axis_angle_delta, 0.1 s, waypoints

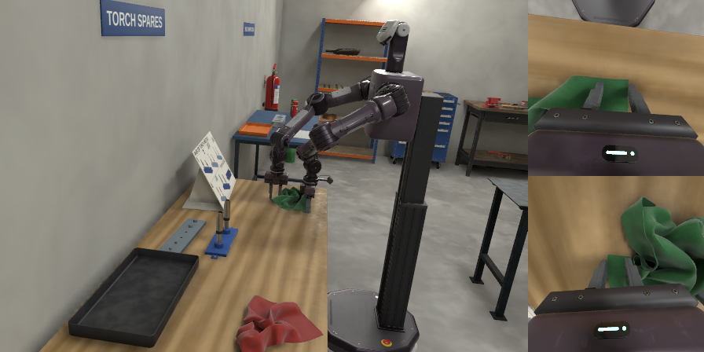R 515 -51 14, 0 0 -100, -100 -1 0, 30. L 351 53 13, 0 0 -100, -1 100 0, 43. Base. Camera 364 1921 775, 10 -94 -32, -99 -13 7

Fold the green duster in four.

right position: 0.0 -0.1 -0.2; rotation: -0.57 0.53 -0.63 0.1; gripper: 2.0
left position: -0.1 0.0 -0.3; rotation: 0.32 0.86 0.40 0.2; gripper: 2.4
base: 0.0 0.0 0.0
